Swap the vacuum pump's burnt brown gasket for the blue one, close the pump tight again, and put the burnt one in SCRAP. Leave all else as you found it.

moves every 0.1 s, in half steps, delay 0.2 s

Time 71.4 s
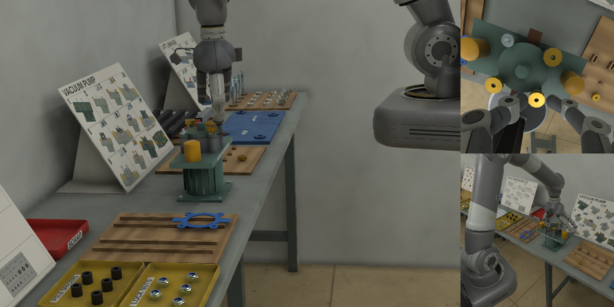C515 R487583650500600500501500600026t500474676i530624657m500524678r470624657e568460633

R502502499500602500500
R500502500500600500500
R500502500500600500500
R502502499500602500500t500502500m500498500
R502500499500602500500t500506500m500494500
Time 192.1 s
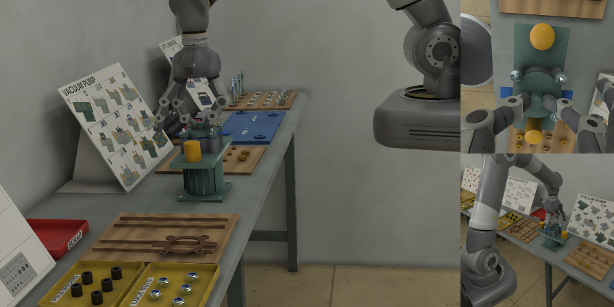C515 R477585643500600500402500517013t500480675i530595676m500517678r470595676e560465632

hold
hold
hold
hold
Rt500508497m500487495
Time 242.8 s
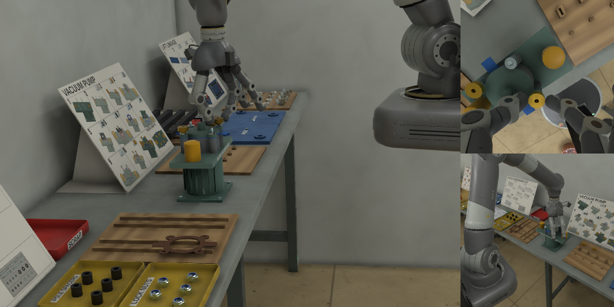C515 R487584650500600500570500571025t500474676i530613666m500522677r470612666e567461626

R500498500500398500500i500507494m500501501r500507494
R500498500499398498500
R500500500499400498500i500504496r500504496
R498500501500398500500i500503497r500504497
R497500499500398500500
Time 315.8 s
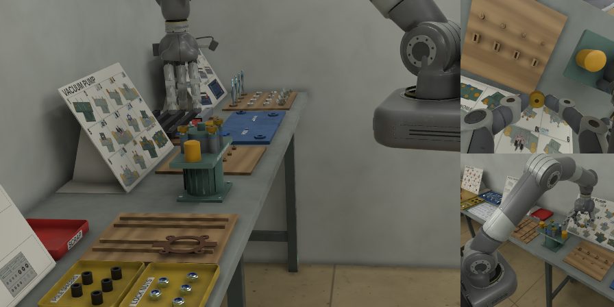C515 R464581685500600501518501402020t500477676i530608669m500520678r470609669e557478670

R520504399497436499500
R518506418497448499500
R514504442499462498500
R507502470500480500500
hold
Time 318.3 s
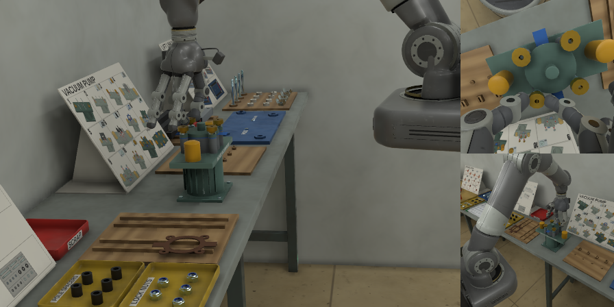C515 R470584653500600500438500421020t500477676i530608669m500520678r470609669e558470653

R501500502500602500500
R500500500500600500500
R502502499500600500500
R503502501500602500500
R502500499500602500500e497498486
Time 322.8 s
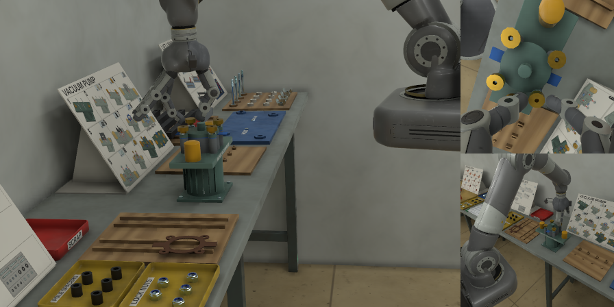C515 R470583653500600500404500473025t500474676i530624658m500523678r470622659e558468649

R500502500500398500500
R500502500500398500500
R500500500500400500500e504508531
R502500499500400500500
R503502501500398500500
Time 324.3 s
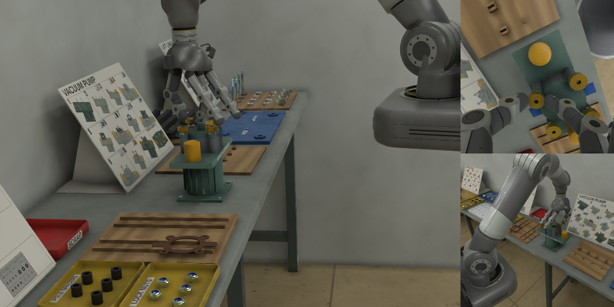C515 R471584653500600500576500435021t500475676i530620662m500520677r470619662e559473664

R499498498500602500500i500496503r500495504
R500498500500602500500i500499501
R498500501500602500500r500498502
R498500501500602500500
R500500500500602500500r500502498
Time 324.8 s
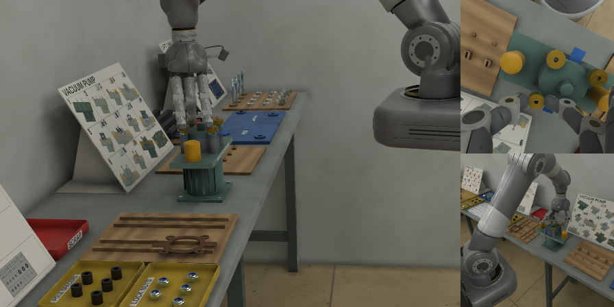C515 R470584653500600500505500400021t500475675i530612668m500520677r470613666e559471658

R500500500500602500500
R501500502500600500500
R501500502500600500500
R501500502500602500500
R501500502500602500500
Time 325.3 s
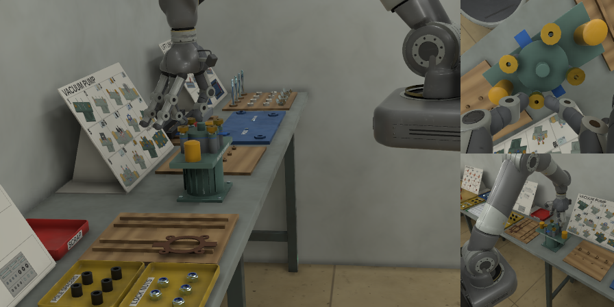C515 R470584653500600500419500441021t500476675i530615665m500520678r470610669e557469651

R501500502500602500500
R501500502500602500500
R501500502500600500500
R501500502502602499500e498498483
R503500501502602499500
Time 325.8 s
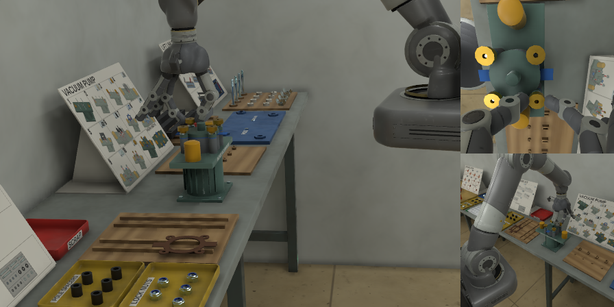C515 R470584653500600500407500536021t500476675i530615665m500520678r470610669e556468645

R503500501500602500500
R502500499501602502500
R502500499501602502500
R502500499500600500500
R502500499500600500500
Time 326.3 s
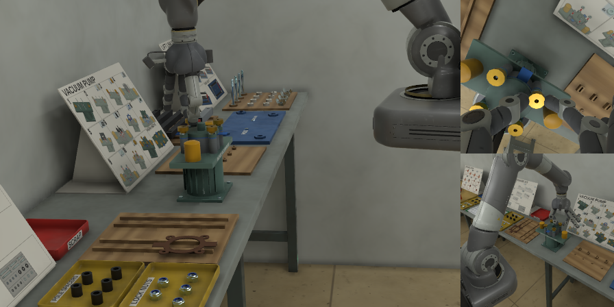C515 R470584654500600500480500598021t500476675i530615665m500520678r470609669e556468639

R500500500500602500500
R502498499500602500500
R502500499500602500500
R500500500500602500500
R500500500502602499500m500497499r500504497
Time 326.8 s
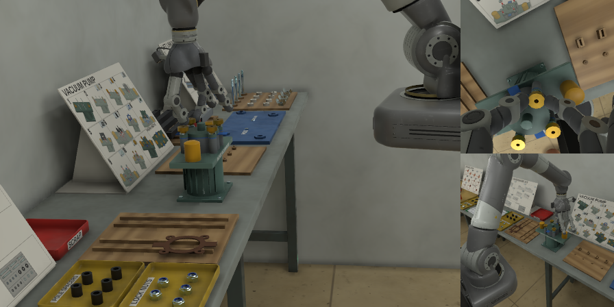C515 R471584654500600500571500571021t500476676i530615665m500520678r470609669e555468632

R500500500502604499500t500501500m500499500r500501499
R502500499500596500500t500499500m500501500r500501500
R502500499500556500500m500501500
Rt500499500
Rr500501500
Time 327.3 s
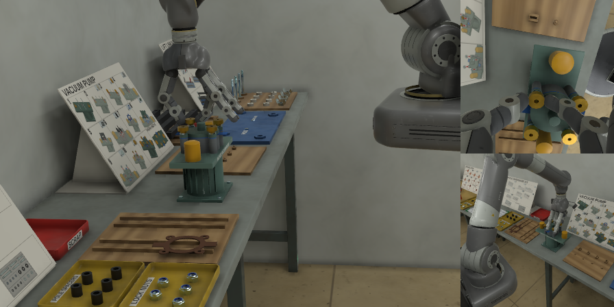C515 R471584653500600500598500480022t500475676i530615665m500520678r470608671e553469625

hold
R500500500500488500500
R501498502500450500500
R501498502500412500500e509494531
R501498502500396500500
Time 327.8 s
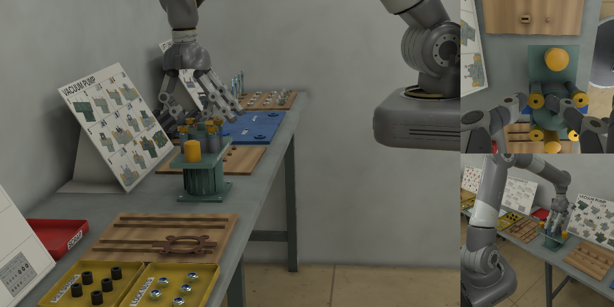C515 R471584653500600500597500477024t500474676i530615665m500521678r470609670e553469624

R498496501500396500500
R499496498500398500500r500502499
R500498500498398501500
R499498503498398501500t500502500
R499498503500398500500
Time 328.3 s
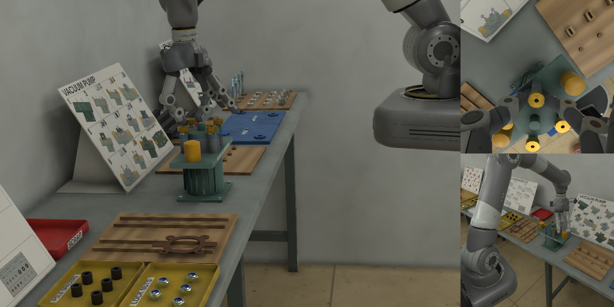C515 R471584653500600501576499565024t500473676i530615665m500521678r470608670e555468632

R500498500500398500500
R500500500500398500500
R498500501500400500500m500501500r500501499
R500500500499400498500
R500498500499398498500
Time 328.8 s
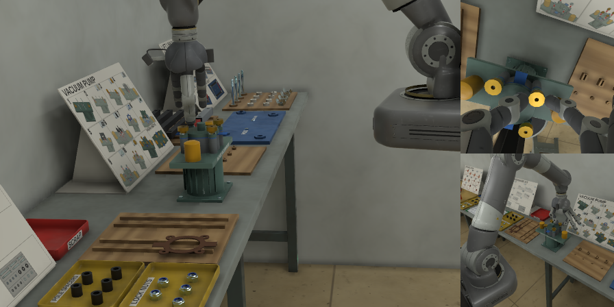C515 R470583654500600500487500599023t500475676i530615665m500521678r470610669e556467638

R500500500500398500500
R499500498500398500500i500505496m500501500r500506496
R499500498500400500500i500506495r500508494
R500500500500400500500
R502502499500398500500t500499500
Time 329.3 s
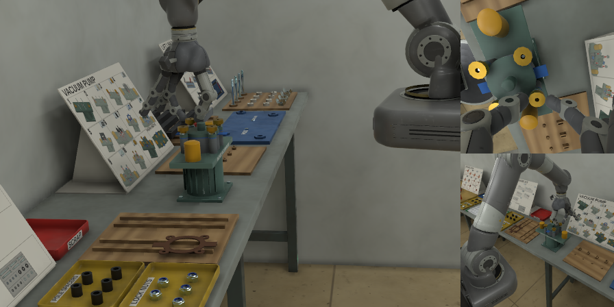C515 R470583653500600500410500543024t500475676i530616665m500523678r470612667e557468644

R500502500499398498500i500503497r500504497
R500500500499400498500i500504496r500505496
R500500500500400500500
R502502499500398500500r500505495
R502502499500398500500r500504496e503508530
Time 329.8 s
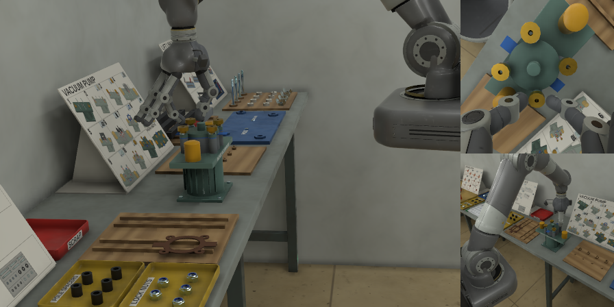C515 R470584653500600500415500448025t500474676i530618663m500523678r470618663e558469650

R500502500500398500500i500508493r500504496
R501502502500400500500
R500502500500400500500i500505496r500505496
R500502500500398500500t500504500i500503497m500497500r500506495
R501500502500398500500t500502500m500495500
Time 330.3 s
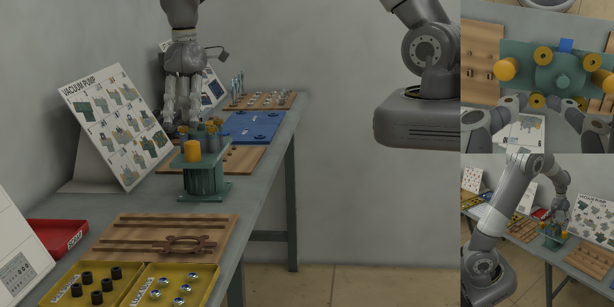C515 R470584653500600500497500400026t500474676i530622660m500523678r470619662e559471658

R502500499500402500500t500501500
R502500499500434500500t500501500m500499500
R500500500500476500500t500505498i500497502m500496498r500498501
Ri500493506r500495504
Ri500492506m500495498r500493506
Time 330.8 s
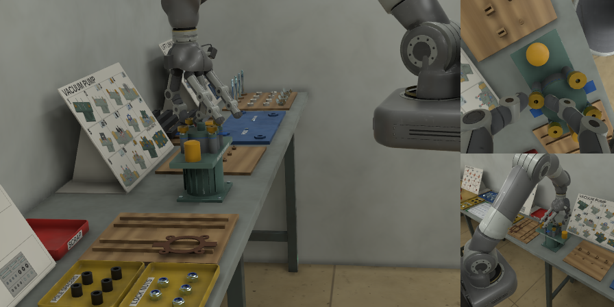C515 R471584653500600500575500434022t500475676i530624657m500520678r470625657e559473664

R500500500500504500500t500505499i500493505r500492506
R500500500500536500500i500492506r500492506
R499500498500578500500r500494505
R499500498500598500500i500495504r500494504
R499500498500602500500i500496503r500496503
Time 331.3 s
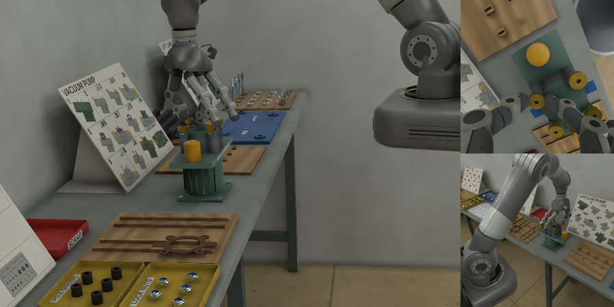C515 R471584653500600500568500427020t500476676i530614665m500520678r470615665e559473663

R500500500500602500500i500497502r500500499
R500500500500602500500r500499500
R500500500500602500500
R500500500500602500500
R500500500500602500500r500498501
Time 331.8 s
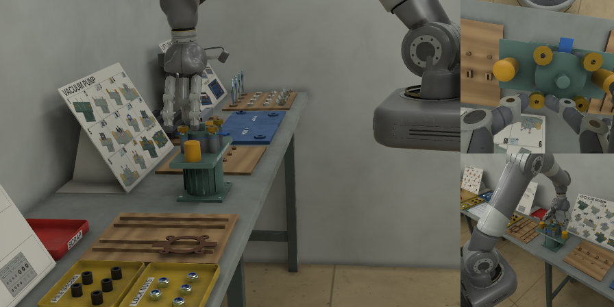C515 R470585653500600500477500403020t500477676i530609669m500520678r470610668e558470656

R500500500500600500500
R500500500500600500500
R500500500500602500500
R500500500500602500500
R501500502500602500500e499496485
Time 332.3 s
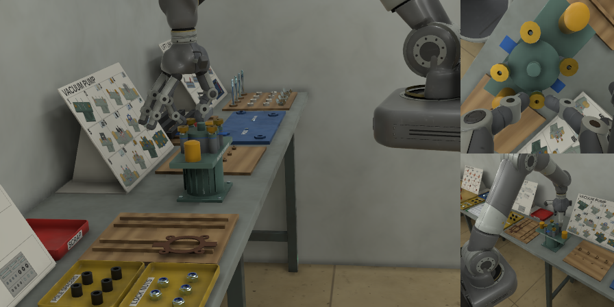C515 R470585653500600500406500466020t500477676i530608669m500520678r470608669e557469649

R501500502500602500500
R501500502500600500500
R501500502501602502500
R501500502501602502500
R501500502500600500500
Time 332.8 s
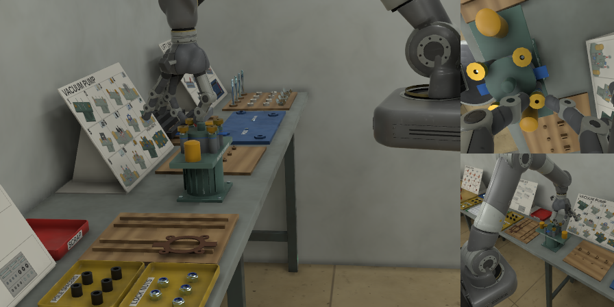C515 R470585654500600500420500560020t500477676i530608669m500520678r470608669e556468643

R501500502499602498500
R500500500500602500500
R502500499502600499500
R503500501502602499500
R500500500500602500500
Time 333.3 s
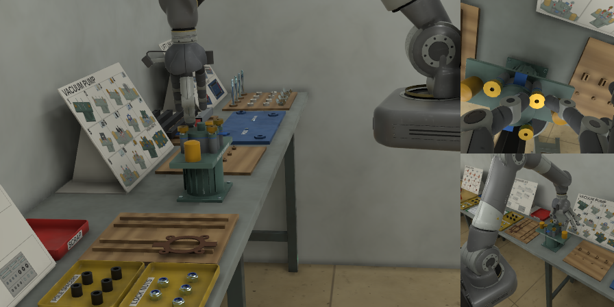C515 R470585654500600500507500600020t500477676i530608669m500520678r470608669e555468637

R501500502500602500500
R501500502500602500500
R502500499503600501500
R502500499502602499500t500502499m500498499e498502479
R500500500500604500500t500499500m500499500
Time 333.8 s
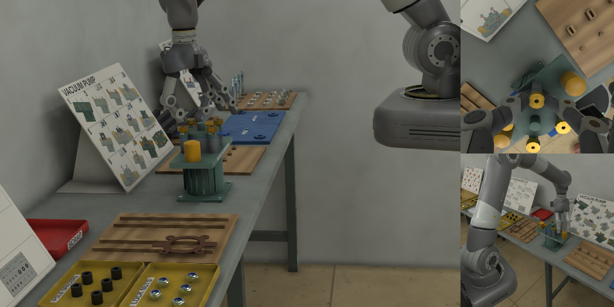C515 R471585654500600499588500548020t500476676i530608669m500520678r470608669e554468630

R500500500500582500500t500499500m500502500
R502500499500538500500t500498500m500502500
hold
hold
hold
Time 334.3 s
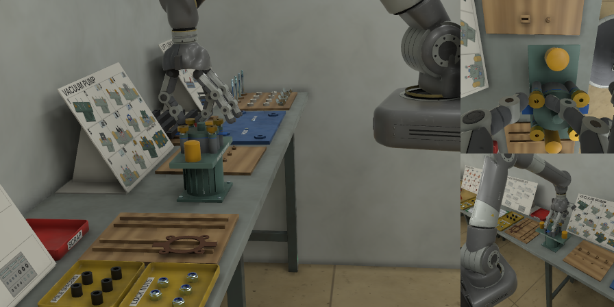C515 R471585653500600500596500473024t500474676i530608669m500521678r470608669e553469625

R500498500500454500500
R500498500500408500500
R501498502500394500500i500502499r500502499
R501498502500396500500i500507496m500501500r500507496
R500496500500398500500
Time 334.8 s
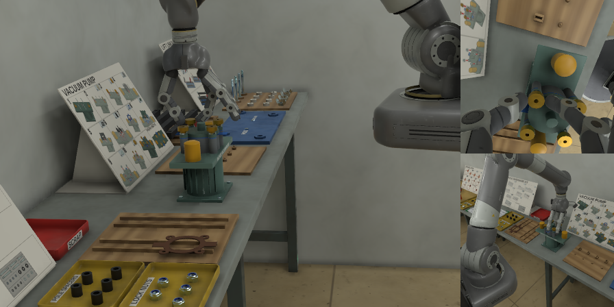C515 R471584653500600500600500508025t500474676i530608669m500522678r470608669e554469627

R498496501500398500500
R498498501500398500500i500503497r500504497
R500500500500398500500i500506495r500507495
R500500500499398498500i500507494r500508494
R500498500497400499500i500507494r500506495
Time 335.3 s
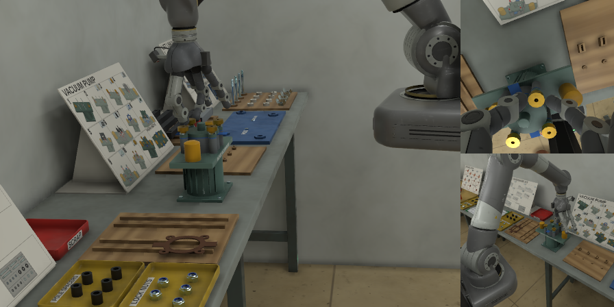C515 R470584654500600501546499589026t500473676i530615665m500523678r470615665e555468634

R498498501498400501500r500503497
R500498500500398500500r500502498
R500500500500398500500i500502499r500504496
R499500498500400500500
R500500500500398500500
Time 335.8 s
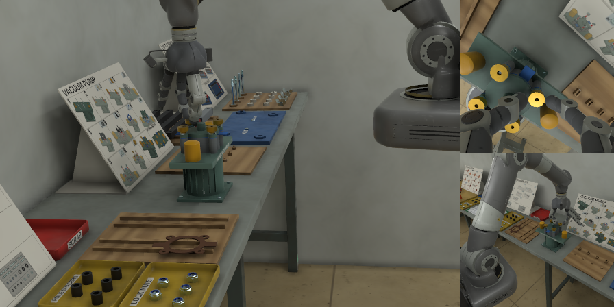C515 R470583654500600500451500587026t500473676i530624658m500523678r470621661e556468640

R500500500500398500500
R500502500499398498500
R500502500499398498500e502506530
R500500500500400500500
R502500499500400500500
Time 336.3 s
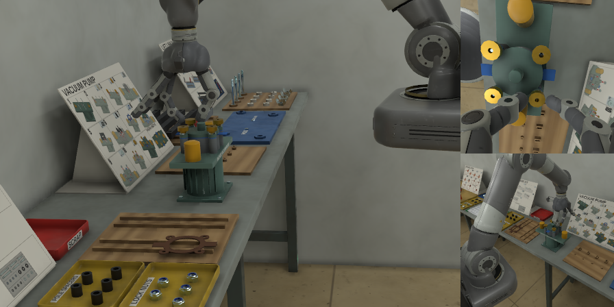C515 R470584653500600500400500506026t500473676i530624658m500523678r470621660e557468646

R501500497500398500500
R499502498500398500500
R500502500500398500500
R503502501500398500500
R501502502500400500500
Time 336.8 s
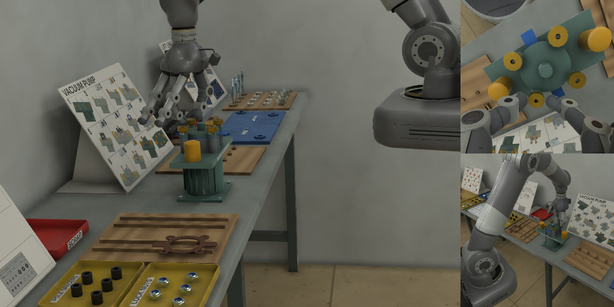C515 R470584653500600500440500420026t500473676i530623658m500523678r470621660e558469653

R500502500500400500500
R500502500500398500500t500503499m500498500r500504497
R502502499500398500500t500506499m500496500
R502500499500400500500t500506500
R500500500500432500500t500499500m500496500
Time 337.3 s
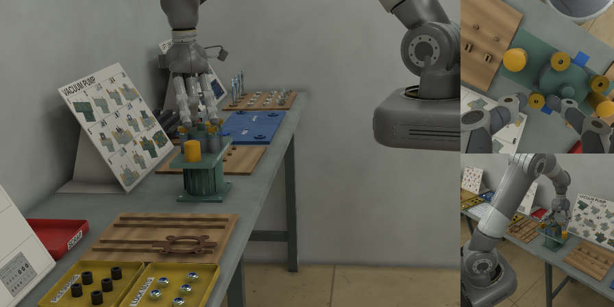C515 R470585653500600500535500406026t500474676i530623658m500523678r470622660e559471660

R500500500500472500500t500501500m500499500
Rt500504498i500499500m500495498r500497503
Ri500496503r500493506
R500500500500504500500i500495504r500493506
R500500500500532500500i500498502
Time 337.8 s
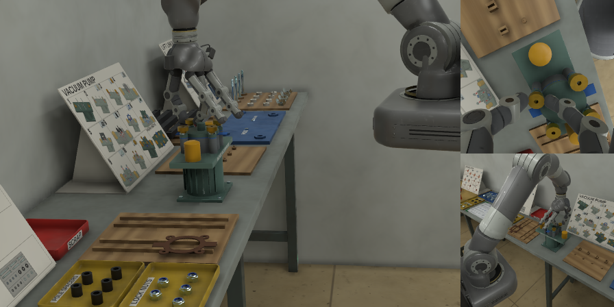C515 R471585653500600500577500436021t500475676i530623659m500520678r470624657e559473664

R499500498500574500500t500504499i500500499r500495504
R499500498500598500500i500501499r500495503
R500498500500602500500
R500498500500602500500m500496499r500497502
R500500500500602500500r500495503
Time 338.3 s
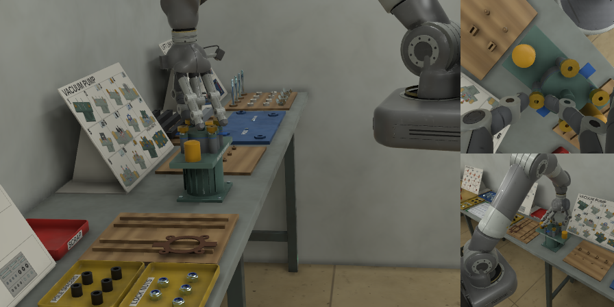C515 R470585653500600500538500407020t500476676i530613667m500520677r470615665e559472660

R500500500500602500500
R500500500500602500500e498496483
R500498500500602500500
R500498500500602500500
R500500500500600500500
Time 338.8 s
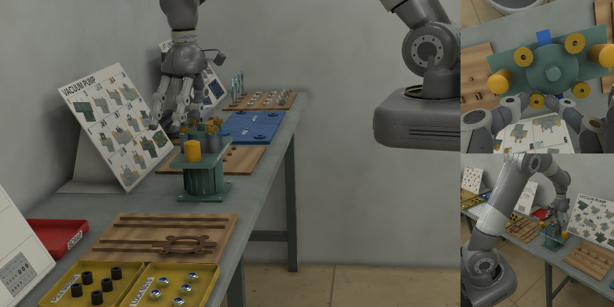C515 R470585653500600500443500418020t500476676i530612668m500520678r470609669e558470654

R500500500500602500500
R501500502500602500500
R501500502500600500500
R500500500500602500500
R501500502500602500500
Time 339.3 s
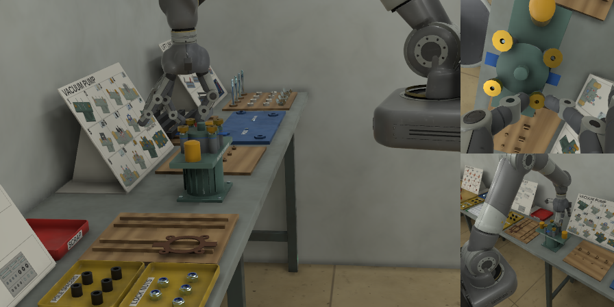C515 R470585653500600500400500503020t500476676i530612668m500520678r470608669e557469647

R501500502500600500500
R501500502500600500500
R501500502500602500500
R503500501502602499500
R502500499502602499500
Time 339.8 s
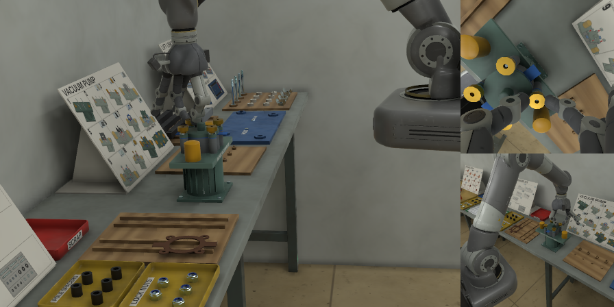C515 R470585654500600500448500585020t500476676i530612668m500520678r470608669e556468641

R500500500500602500500
R502500499500600500500
R502500499500602500500
R502500499501602502500
R500500500502600499500e497500481
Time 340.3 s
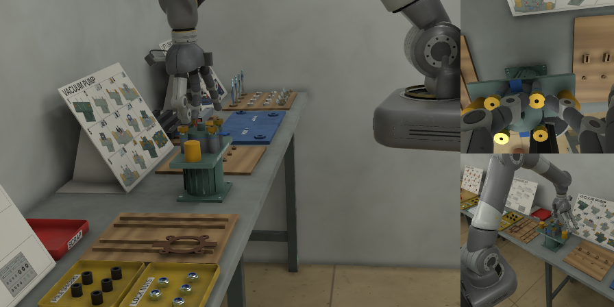C515 R471585654500600500543500590020t500476676i530612668m500520678r470608669e555468634

R500500500500602500500
R500500500500604500500t500502499i500502499m500497499
R502498499500604500500t500501500i500501500m500499500
R502500499500586500500t500499500m500502500
R502500499502542499500t500498500
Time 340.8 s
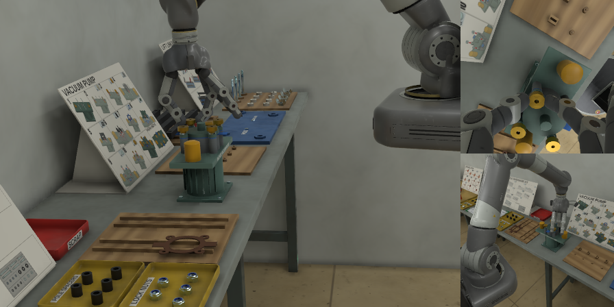C515 R471585653500600500599500513020t500476676i530612668m500520678r470608669e554469628

R501500502502510499500
Rm500501500
hold
R500500500500478500500
R500498500500434500500
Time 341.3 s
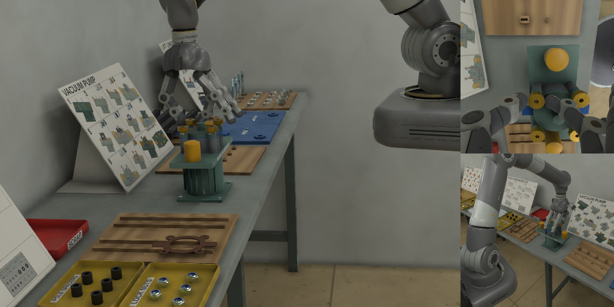C515 R471585654500600500596500473025t500474676i530612668m500522678r470608669e553469624

R501498502500404500500t500501500i500502498m500501500r500502499
R501498502500398500500i500507494r500509494
R500498500500398500500r500509494
R500496500500398500500i500506495r500507495
R500496500499398498500i500506496
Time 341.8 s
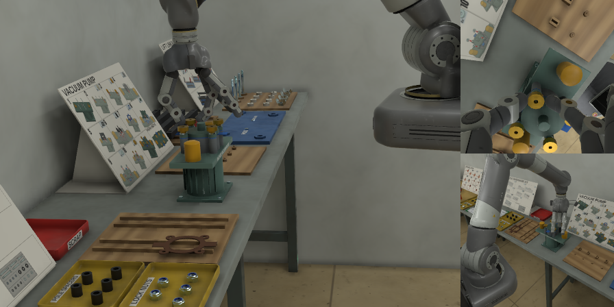C515 R471585654500600501593500536026t500474676i530611668m500523678r470611667e554468629

R500498500499398498500i500509493r500502498
R498500501498398501500i500506496
R498498501498398501500i500506495
R501498502500398500500i500505496r500504497
R500500500500400500500i500506495r500505497
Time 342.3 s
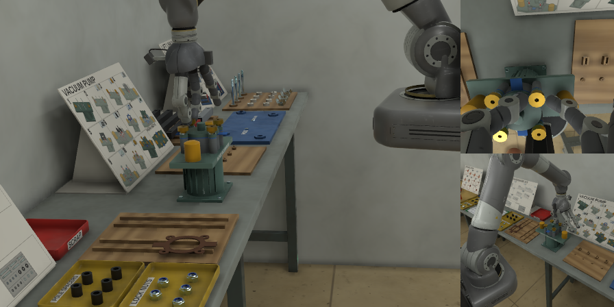C515 R470584654500600500520500598025t500474676i530617663m500523678r470618662e555468635

R500500500500400500500r500504497
R500500500499398498500
R500500500499398498500i500501499r500501499
R497500499500400500500i500501499
R500500500500400500500i500501499r500501499
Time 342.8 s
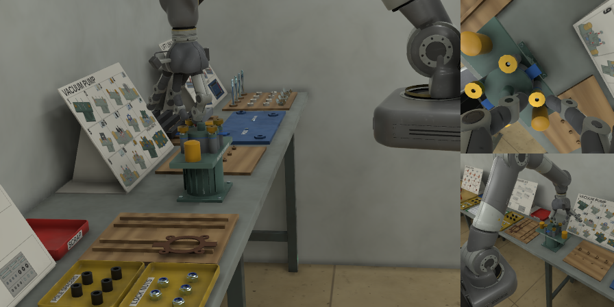C515 R470584654500600500429500570025t500474676i530623658m500523678r470623658e556468642

R502500499500398500500i500502498e505504529
R502500499500398500500
R500500500500400500500
R499500498500400500500i500503497
R500502500499398498500
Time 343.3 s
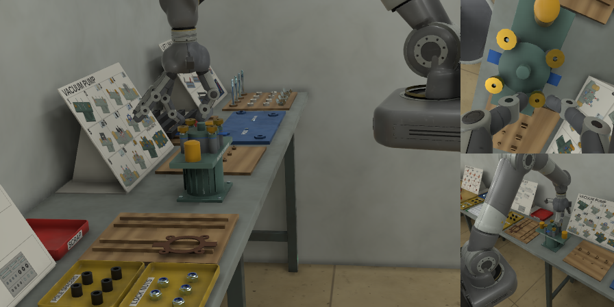C515 R470584654500600500402500479025t500474676i530623659m500523678r470624657e558469649

R503502501499398498500
R500502500500398500500
R500502500500398500500
R502502499500398500500
R500502500500400500500
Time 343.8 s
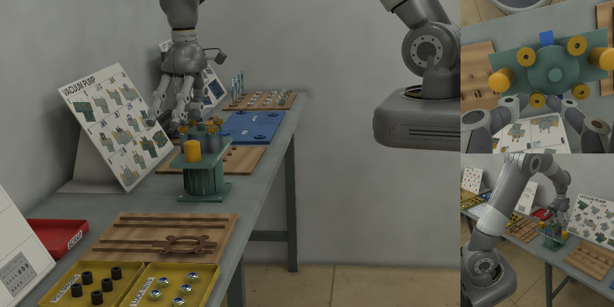C515 R470584653500600500464500407025t500474676i530622659m500523678r470624657e558470655

R500502500500400500500t500505500i500502498m500495500
R500502500500398500500t500501500
R502500499500408500500
R502500499500448500500t500502499m500499499
Rt500505498i500501499m500495498r500496503
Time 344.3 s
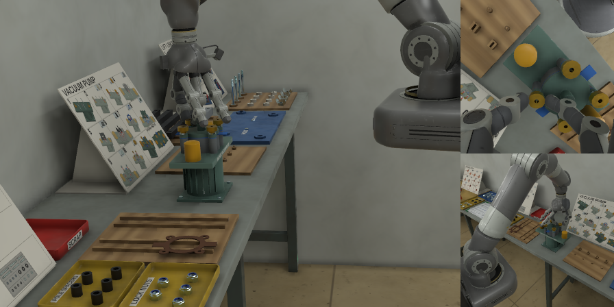C515 R470585653500600500559500419021t500476676i530622660m500520678r470624657e559472662

Ri500498501r500493506
R500500500500500500500i500497503r500492506
Rt500505499i500497502r500493505
Rr500493505
R500498500500508500500i500499501r500495504
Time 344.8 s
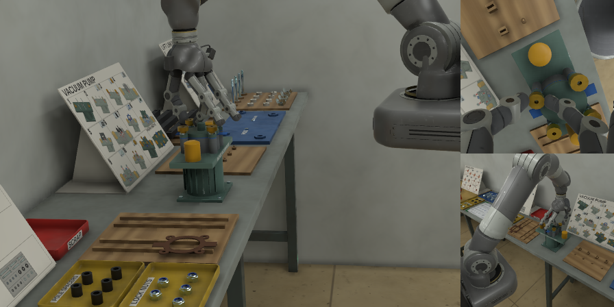C515 R471585653500600500576500435021t500476676i530617664m500520678r470618662e559473663

R500498500500538500500i500495503r500496503
R501500497500566500500i500495503r500495503
R499500498500576500500i500498501
R500500500500576500500i500496502
R500500500500578500500
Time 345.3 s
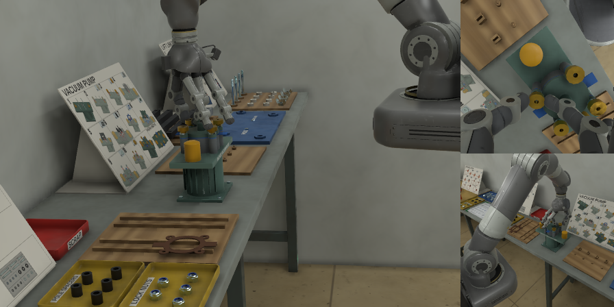C515 R471585653500600500556500417020t500476676i530612667m500520678r470610668e559472661

R500500500500570500500
R500500500500540500500
R502500499500512500500
hold
hold
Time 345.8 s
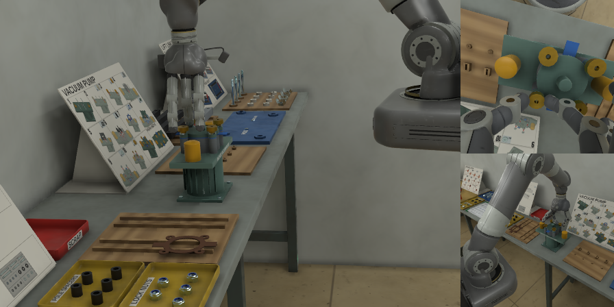C515 R470585653500600500496500400020t500476676i530608669m500520678r470608669e558471657

R500500500500542500500t500506498m500494498
R500500500500586500500t500509497i500498502m500489496r500498502
R500500500500600500500t500511497i500494504m500485495r500495503e498494483
R500498500500602500500i500492504r500493504
R500498500500600500500t500510496i500492504r500492505
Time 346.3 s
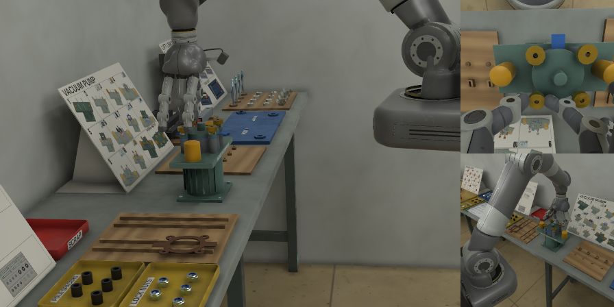C515 R470585653500600500464500407019t500477676i530608669m500520678r470608669e558470654

R500500500500600500500i500493503r500492504
R500500500500600500500i500495503
R500498500500600500500
R500498500500600500500
R501500502500600500500i500498501r500499501
